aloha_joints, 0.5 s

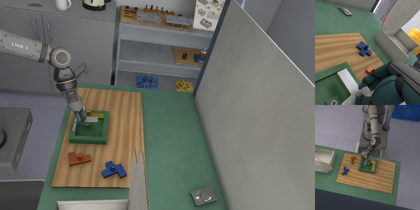R joints -16 -11 -2 124 -34 61 106, 398 3 103, 12 18 -98, 28 -95 -14, 10, tips 13 28 104, 21 49 105, 5 51 105. Torso joints 424. Camera 471 -629 739, 22 73 -65, 97 -14 18
[-0.279, -0.199, -0.038, 2.168, -0.586, 1.071, 1.848, 0.12, 0.013, 0.028, 0.104, 0.021, 0.049, 0.105, 0.005, 0.051, 0.105, 0.424]

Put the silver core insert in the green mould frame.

[-0.241, -0.202, -0.060, 2.255, -0.607, 0.994, 1.927, 0.00, 0.015, 0.044, 0.097, 0.019, 0.040, 0.102, 0.005, 0.042, 0.101, 0.424]
